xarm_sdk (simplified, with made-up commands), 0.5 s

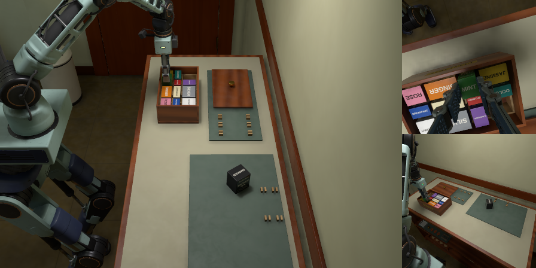R 415 391 122, 1 0 -100, 1 100 0, 31. Base. Camera 528 -906 1077, 1 71 -71, 100 -1 1
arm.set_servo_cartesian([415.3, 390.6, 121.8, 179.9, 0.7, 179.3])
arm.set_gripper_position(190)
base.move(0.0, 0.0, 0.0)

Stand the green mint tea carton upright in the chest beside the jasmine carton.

arm.set_servo_cartesian([415.3, 391.0, 102.4, 179.9, 0.7, 179.3])
arm.set_gripper_position(119)
base.move(-0.2, 0.1, 0.0)
